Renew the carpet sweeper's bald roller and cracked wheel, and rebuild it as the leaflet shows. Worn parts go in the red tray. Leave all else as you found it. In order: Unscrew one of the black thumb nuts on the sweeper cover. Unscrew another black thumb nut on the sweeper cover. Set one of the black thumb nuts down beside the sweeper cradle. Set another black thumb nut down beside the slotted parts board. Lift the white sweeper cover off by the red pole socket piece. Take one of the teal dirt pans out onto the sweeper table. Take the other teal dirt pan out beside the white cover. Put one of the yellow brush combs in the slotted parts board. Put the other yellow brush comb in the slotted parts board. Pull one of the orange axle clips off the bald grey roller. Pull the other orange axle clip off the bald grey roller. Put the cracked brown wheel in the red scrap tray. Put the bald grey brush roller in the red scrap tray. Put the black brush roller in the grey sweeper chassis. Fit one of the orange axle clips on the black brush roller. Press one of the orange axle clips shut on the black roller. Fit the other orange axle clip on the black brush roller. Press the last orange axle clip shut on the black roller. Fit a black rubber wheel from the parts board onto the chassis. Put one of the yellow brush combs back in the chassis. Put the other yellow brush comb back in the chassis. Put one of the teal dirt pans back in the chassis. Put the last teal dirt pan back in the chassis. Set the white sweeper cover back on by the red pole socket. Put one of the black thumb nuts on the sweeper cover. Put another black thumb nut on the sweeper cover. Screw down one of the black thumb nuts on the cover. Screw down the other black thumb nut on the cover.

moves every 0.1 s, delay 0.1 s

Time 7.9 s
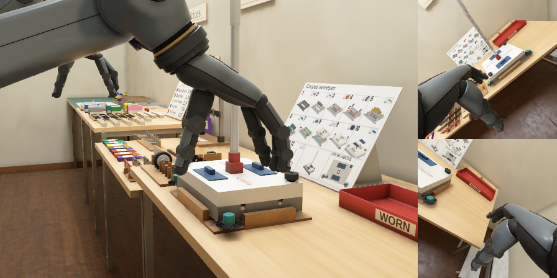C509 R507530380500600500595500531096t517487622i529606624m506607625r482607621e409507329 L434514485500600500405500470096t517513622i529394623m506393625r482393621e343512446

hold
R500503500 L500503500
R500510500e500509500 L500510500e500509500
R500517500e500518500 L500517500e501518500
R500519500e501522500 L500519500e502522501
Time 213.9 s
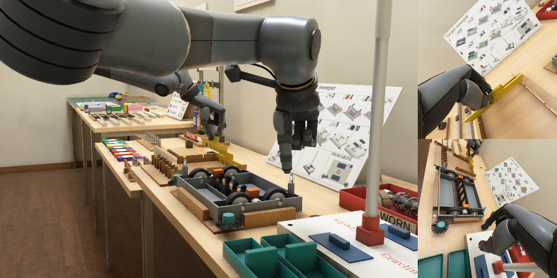C509 R535541430500600500534500594016t517524623i525568625m506544575r487540566e470490340 L504549571507600502405507471000t517462623i524446625m506448625r487460560e390482561

L503496450500500501500
L503499449r500499499
L504500450499500501500
L503500450e511519488
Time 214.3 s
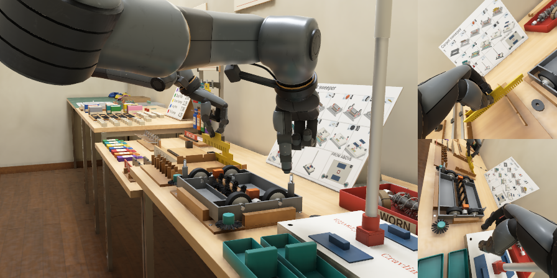C509 R535541430500600500534500594016t517524623i525568625m506544575r487540566e470490340 L506546548506600502404506471000t517462623i524446625m506448625r487459558e391491556

L503499449r500499499e513519487
L503499450e514521485
L503500449499500501500e516522483
L503500449e518521481
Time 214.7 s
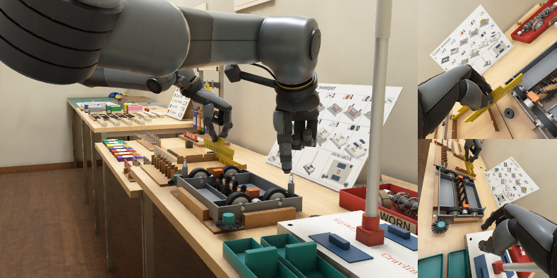C509 R535541430500600500534500594016t517524623i525568625m506544575r487540566e470491340 L507546526505600501404505471000t517462623i524446625m506448625r487458557e398500550

L503500450e519520480
L503500450500500501500e521519478
L503500450e522518477
L503501451e521516476
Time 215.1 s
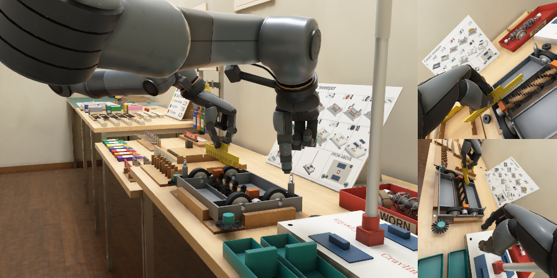C509 R535541430500600500534500594016t517524623i525568625m506544575r487540566e470491340 L509546506504600501404504471000t517462623i524446625m506448625r487458557e404507543

L502507457499500501500e517513477
L502512465e513510480
L501517479
L500518492
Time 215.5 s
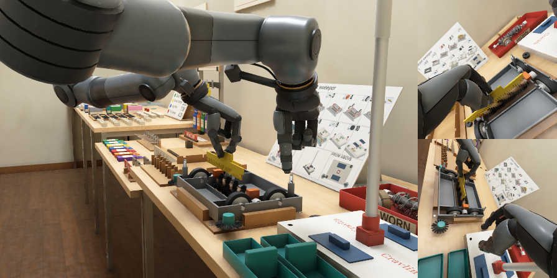C509 R535541430500600500534500594016t517524623i525568625m506544575r487540566e470490340 L510550486503600501404503471000t517462623i524446625m506448625r487458557e413513532

L499513498
L500506500
L500502500
hold
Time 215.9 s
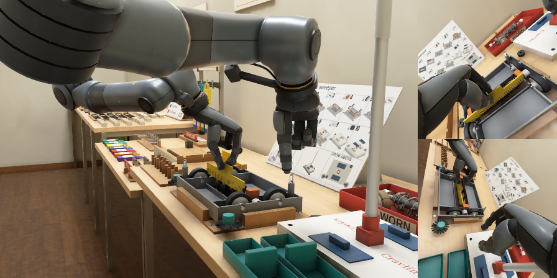C509 R535541430500600500534500594016t517524623i525568625m506544575r487540566e470490340 L510554485503600500404503471000t517462623i524446625m506448625r487458557e412514531

hold
hold
hold
L499500500501500499500
L497501497501501497500
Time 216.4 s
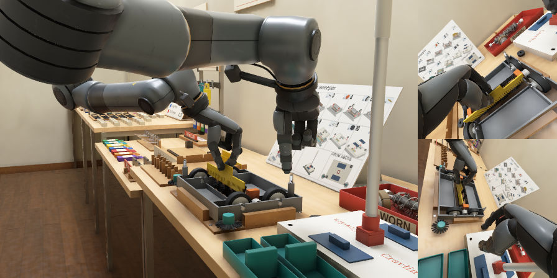C509 R535541430500600500534500594016t517524623i525568625m506544575r487540566e470490340 L510554485503600500404503471000t517462623i524446625m506448625r487458557e412514531

L496501496501502496500
L497501497
L499501499
L500503499
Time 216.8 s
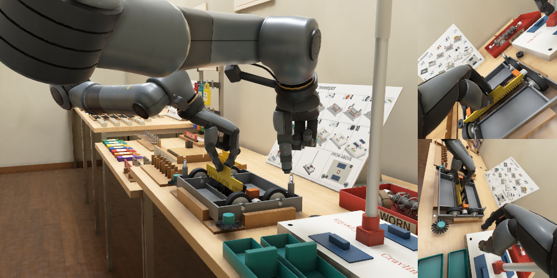C509 R535541430500600500534500594016t517524623i525568625m506544575r487540566e470490340 L509555484507600502404507473000t517462623i524446625m506448625r487458557e410514531

L500505500
L500505500
L500505500
L500506500
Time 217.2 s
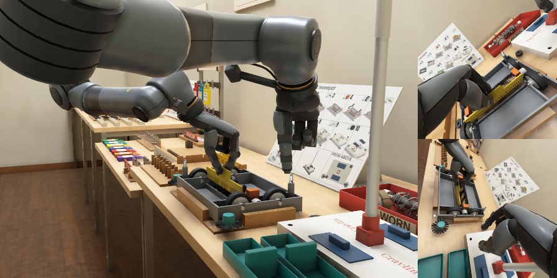C509 R535541430500600500534500594016t517524623i525568625m506544575r487540566e470490340 L509557483507600502404507473000t517462623i524446625m506448625r487458557e410514531

L500506500
L500505500
L500505500
L500506500
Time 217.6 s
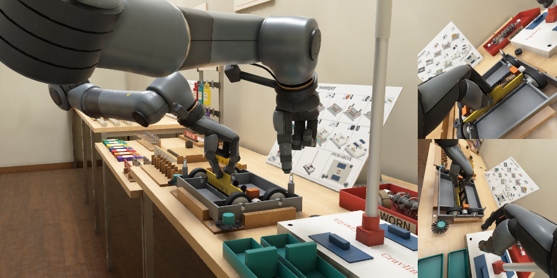C509 R535541430500600500534500594016t517524623i525568625m506544575r487540566e470490340 L509559483507600502404507473000t517462623i524446625m506448625r487458557e409514531

L500506500
L499505500
hold
L500501500
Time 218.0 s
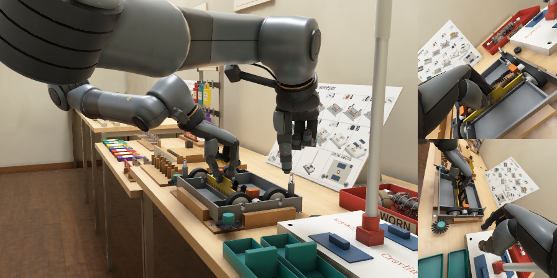C509 R535541430500600500534500594016t517524623i525568625m506544575r487540566e470490340 L509562483507600502404507473000t517462623i524446625m506447625r487458557e409514530

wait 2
Lt500495499m500502499
Lt500499500i500501500m500501500
Lt500501500i500499500m500499500
Lt500501500i500498500m500498500
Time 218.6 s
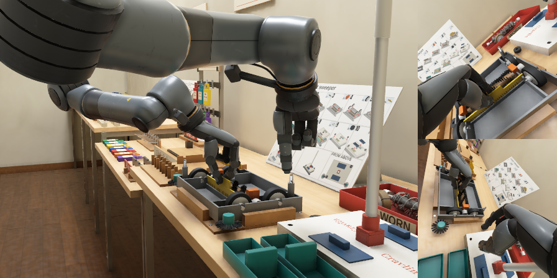C509 R535541430500600500534500594016t517524623i525568625m506544575r487540566e470490340 L509562483507600502404507473000t517463624i524445625m506447625r487458557e409514530

Lt500502500i500498500m500498500
L500499500t500502500i500497500m500497500
L500495500500499500500t500506500i501493500m500492500r500501502
L500488500m500492500r500501505e502498503
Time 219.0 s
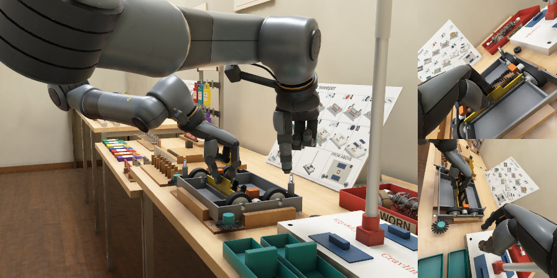C509 R535541430500600500534500594016t517524623i525568625m506544575r487540566e470490340 L509561483507600502404507472007t517466624i525442625m506443625r487458557e409514530

L499479501r500502506e503497506
L500472506t500500499i500499500m500499500r500501506
L502475524m500500499r500500505
L503484542
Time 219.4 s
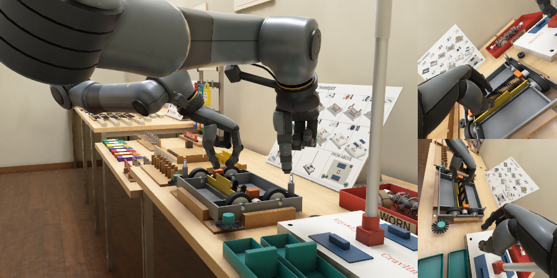C509 R535541430500600500534500594016t517524623i525568625m506544575r487540566e470490340 L510551488507600502404507472014t517469623i525437625m506438625r487460564e409512534

L503492551t500500501r500500502
L504497554t500501501e486480528
L504499555e487479527
L504499555e487479525
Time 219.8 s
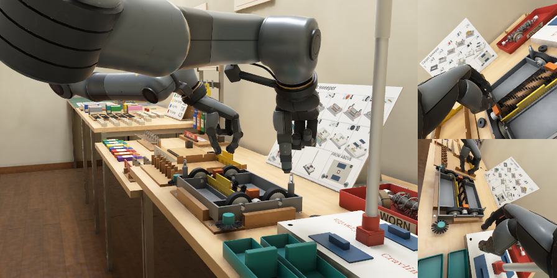C509 R535541430500600500534500594016t517524623i525568625m506544575r487540566e470490340 L511549511507600501404507472015t517469624i525438625m506438624r487460566e403504545

L503499554e488479522
L504498554e490479519
L504498554e492479518
L504499554e494479517
